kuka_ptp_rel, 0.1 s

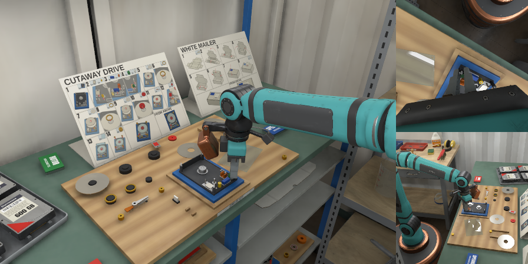R joints 17 -10 114 0 76 -48, 528 -137 59, 1 0 -100, -52 86 0, 11. Base. Camera 170 556 647, 50 -71 -51, -81 -58 1

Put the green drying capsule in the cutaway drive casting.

PTP_REL {A1 0.01, A2 -0.09, A3 -0.35, A4 0.00, A5 0.43, A6 -0.01}
GRIP(7.3)
